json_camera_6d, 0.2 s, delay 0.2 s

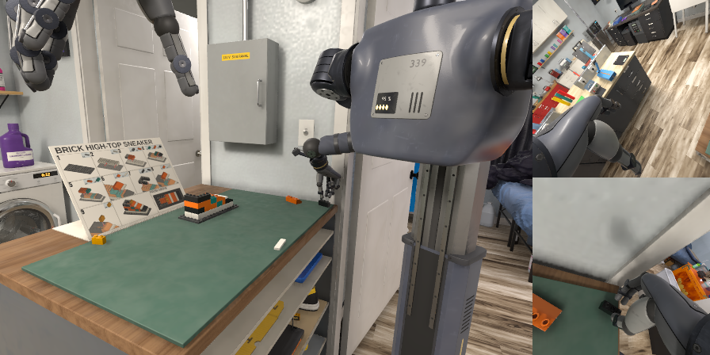R 235 69 1207, -2 98 21, 76 -12 64, 22, tips 15 28 124, 23 66 125, 6 65 125, -10 40 67, -21 39 59. L -125 -85 263, -2 98 21, 84 -10 54, 96, tips 15 12 123, 21 -106 124, 4 -106 125, -13 -107 122, -28 -104 102. Base. Camera 371, 2 -98 -21
{"right": {"position": [0.235, 0.069, 1.207], "rotation": [-0.648, -0.168, 0.743, 0.762, -0.123, 0.636], "gripper": 0.022, "thumb": [0.015, 0.028, 0.124], "index": [0.023, 0.066, 0.125], "middle": [0.006, 0.065, 0.125], "ring": [-0.010, 0.040, 0.067], "little": [-0.021, 0.039, 0.059]}, "left": {"position": [-0.125, -0.085, 0.263], "rotation": [-0.545, -0.184, 0.818, 0.838, -0.100, 0.536], "gripper": 0.096, "thumb": [0.015, 0.012, 0.123], "index": [0.021, -0.106, 0.124], "middle": [0.004, -0.106, 0.125], "ring": [-0.013, -0.107, 0.122], "little": [-0.028, -0.104, 0.102]}, "base": [0.000, 0.000, 0.000]}

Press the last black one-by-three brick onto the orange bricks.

{"right": {"position": [0.233, 0.091, 1.214], "rotation": [-0.649, -0.167, 0.742, 0.761, -0.123, 0.638], "gripper": 0.021, "thumb": [0.015, 0.030, 0.124], "index": [0.023, 0.064, 0.125], "middle": [0.006, 0.063, 0.125], "ring": [-0.010, 0.040, 0.066], "little": [-0.022, 0.039, 0.059]}, "left": {"position": [-0.125, -0.085, 0.263], "rotation": [-0.545, -0.184, 0.818, 0.838, -0.100, 0.536], "gripper": 0.096, "thumb": [0.015, 0.012, 0.123], "index": [0.021, -0.106, 0.124], "middle": [0.004, -0.106, 0.125], "ring": [-0.013, -0.107, 0.122], "little": [-0.028, -0.104, 0.102]}, "base": [0.000, 0.000, 0.000]}
